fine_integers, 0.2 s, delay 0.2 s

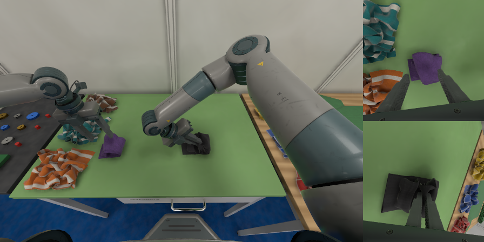R 479 -73 839, 18 -67 -72, 19 -69 69, 8. L 464 343 905, 2 -8 -100, 14 -99 8, 70. Base. Head 0 48. Camera 134 3 1371, 67 0 -75, 0 -100 0
47925,-7325,83870,23564,3112,1186,797,46366,34264,90504,30516,2232,142,6994,0,0,0,12,8378

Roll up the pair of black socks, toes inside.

48122,-7713,84148,23579,3013,1139,2197,46364,34268,90501,30528,2233,140,6994,-1,1,-2,14,8377
